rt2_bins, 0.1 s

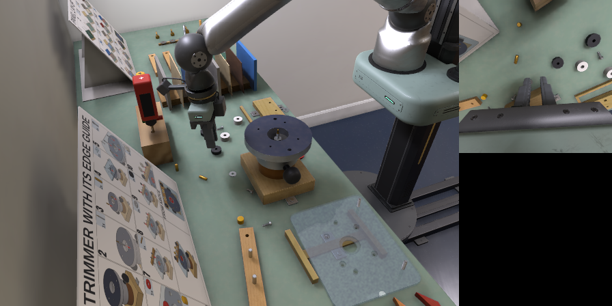R 676 139 90, -7 4 -100, -47 -88 0, 17. Base. Camera 837 805 641, -22 -72 -66, -94 33 -5

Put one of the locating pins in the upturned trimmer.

0 129 130 131 127 128 124 210 128 128 128
